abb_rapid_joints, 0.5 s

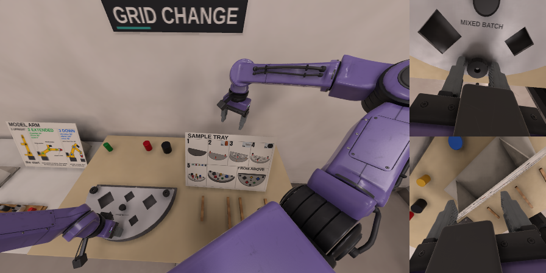R joints 164 54 17 110 -31 -92 118, 452 -352 325, 0 0 -100, -90 -44 0, 74. L joints 129 26 9 126 86 27 -151, 363 251 61, 0 0 -100, -58 -82 0, 42. Torso joints 839. Base. Camera 119 -37 733, 58 -31 -75, -47 -88 0
T_ROB_R: MoveAbsJ [163.6,54.4,17.0,109.8,-31.0,-91.7,117.6], vmax, fine, tool0;
T_ROB_R: g_MoveTo 74.4;
T_ROB_L: MoveAbsJ [128.6,26.3,9.3,126.3,86.2,27.1,-150.7], vmax, fine, tool0;
T_ROB_L: g_MoveTo 42.2;
Set_torso [839.4];
Set_base [0.0,0.0,0.0];

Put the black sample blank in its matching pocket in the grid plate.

T_ROB_R: MoveAbsJ [163.8,54.5,16.9,110.0,-31.0,-91.7,117.6], vmax, fine, tool0;
T_ROB_L: MoveAbsJ [134.5,28.4,9.1,129.2,90.5,30.4,-155.1], vmax, fine, tool0;
